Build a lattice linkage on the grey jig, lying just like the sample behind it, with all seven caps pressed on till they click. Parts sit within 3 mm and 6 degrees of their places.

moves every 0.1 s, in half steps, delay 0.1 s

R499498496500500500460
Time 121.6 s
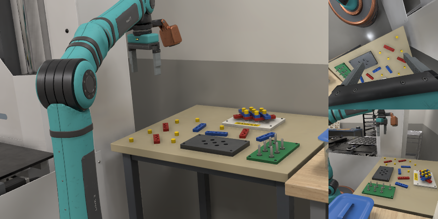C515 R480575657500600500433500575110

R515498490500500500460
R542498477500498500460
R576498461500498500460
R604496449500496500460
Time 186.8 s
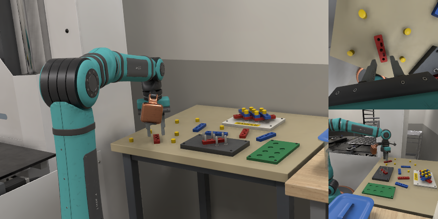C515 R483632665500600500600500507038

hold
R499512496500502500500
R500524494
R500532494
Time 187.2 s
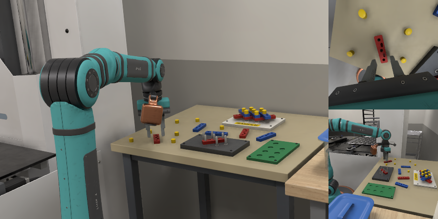C515 R483633665500600500600500506038

R501528496
R501516498
hold
hold
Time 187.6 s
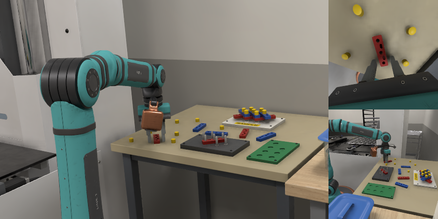C515 R483638664500600500600500506038

R499498498500500500462
hold
hold
hold
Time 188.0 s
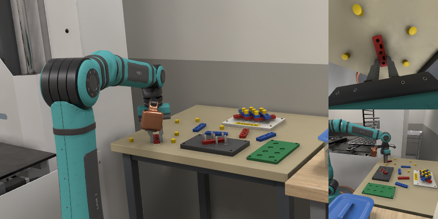C515 R483638664500600500600500506021

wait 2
R503468497500494500500
R509438492500484500500
R534412483500466500500
R561406470502446501500
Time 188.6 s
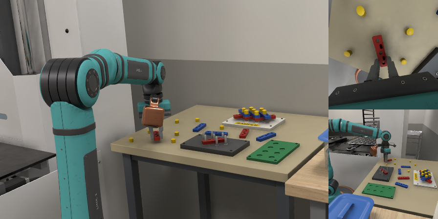C515 R484633664500600500599500511021

R594426456500428500500
R615450448500414500500
R627474441501404498500
R632490440501396498500
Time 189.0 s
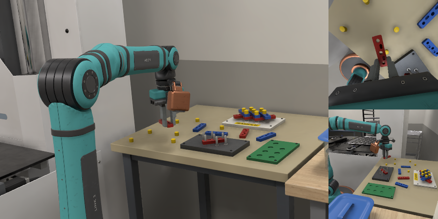C515 R498622658499600500588501548021

R635496437501394498500
R635498437501392498500
R637498437501396498500
R634500439501400498500
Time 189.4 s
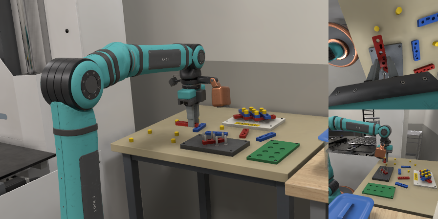C515 R519621649499600500547500588021

R632504438501408498500
R625508440501420498500
R606516451501438498500
R578522462501456498500
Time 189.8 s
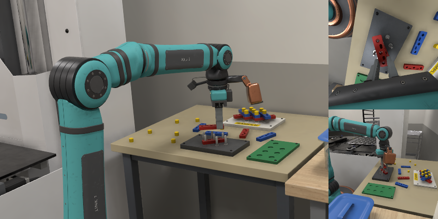C515 R540622639499600500499500600021

R546520478
R522512488499488498500
R507504496
hold
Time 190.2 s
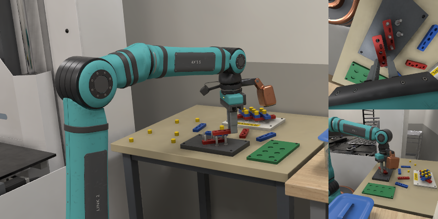C515 R548625636500600500484500599021

hold
R498504499
R498508499
R498514499
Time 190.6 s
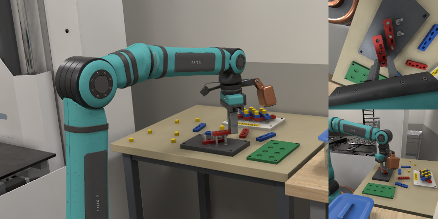C515 R548625636500600500484500599021

R501516498
hold
hold
R498500499
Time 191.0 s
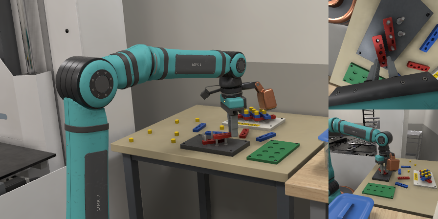C515 R548628636500600500484500599021

hold
hold
R499508498
R499518498
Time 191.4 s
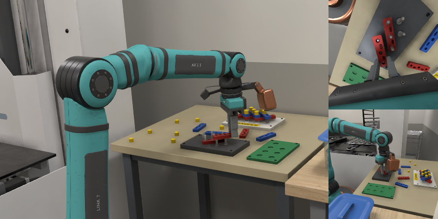C515 R548628636500600500484500599021

R499526498
R498528499
R498522499
R498514499
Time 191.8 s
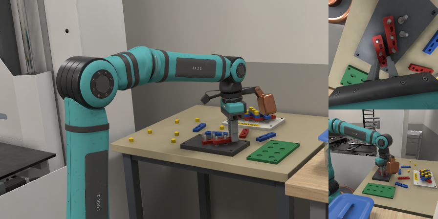C515 R548632636500600500484500599021

hold
hold
hold
hold
R501498498500500500510
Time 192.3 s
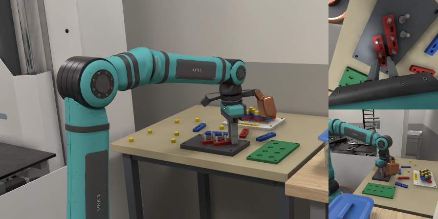C515 R548634636500600500484500599021

R501498498500500500507
hold
hold
R498480499
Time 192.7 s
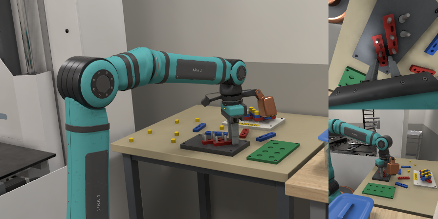C515 R548634636500600500484500599028

R498450499
R507430521502508501500
R523426557502522501500
R539446595500536500500
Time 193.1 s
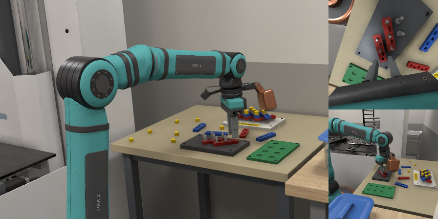C515 R548627637500600500486500599028

R551470621500550500500
R554498630500556500540
R553524626500556500540
R544546606500548500540
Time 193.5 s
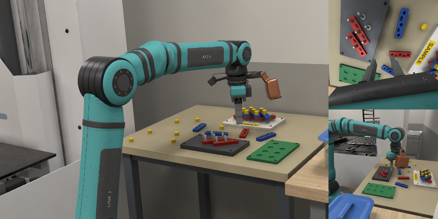C515 R556622655500600500512500599049

R529560573500536500538
R516552540502524501500
R504532514
R501514504
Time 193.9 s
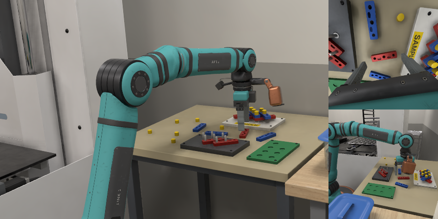C515 R561631667500600500531500595097

R500504500
hold
hold
R499512498
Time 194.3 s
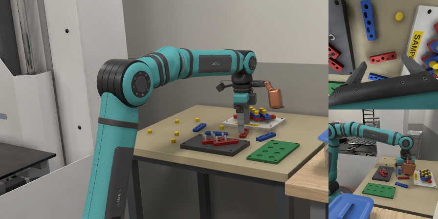C515 R561632668500600500532500595097

R499524496500502500500
R499532496
R499528498
hold
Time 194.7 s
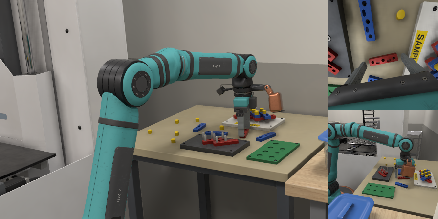C515 R561636667500600500533500594097

R499508498
hold
R501498498500500500460
R498498499500500500460
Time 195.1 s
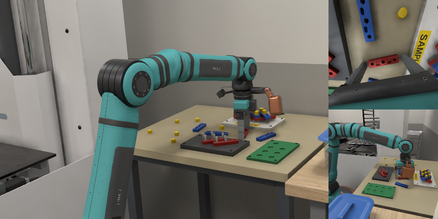C515 R561638667500600500533500594097

R498496499500500500460
R498498499500500500490
R499498498500500500490
R501498498500500500490
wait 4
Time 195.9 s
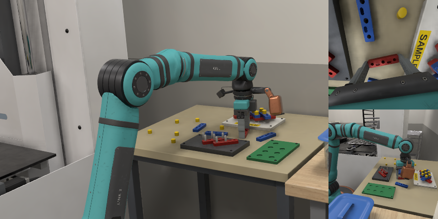C515 R561638667500600500533500594081

R497470497500488500500
R493442494500474500500
R479418488501444498500
R462414479501420498500
R446430470500402500500
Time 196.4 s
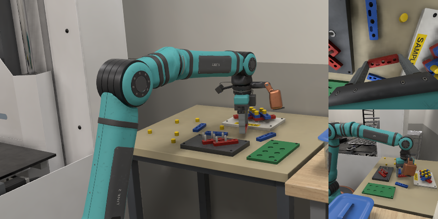C515 R560632667500600500522500598081

R437448465500394500500
R434468462500392500500
R434482462500390500500
R432490462500390500500
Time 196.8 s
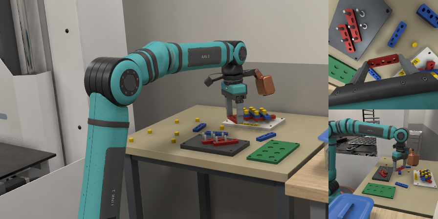C515 R552622662500600500466500594081

R432494462499390502500
R428496461499390502500
R426498460499390502500
R423502457500390500500
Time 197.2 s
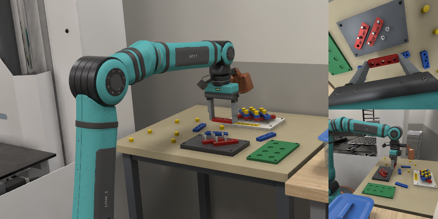C515 R541622656501600500418501558081

R419506456502394501500
R427514458501410502500
R441520466499432502500
R464518479499460502500
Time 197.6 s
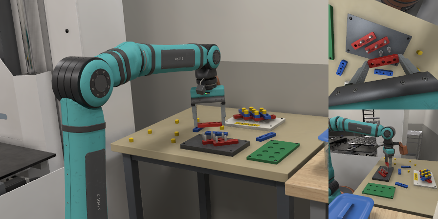C515 R529623650501600500400501503081

hold
R493502494
R497498497500498500500
R499498498
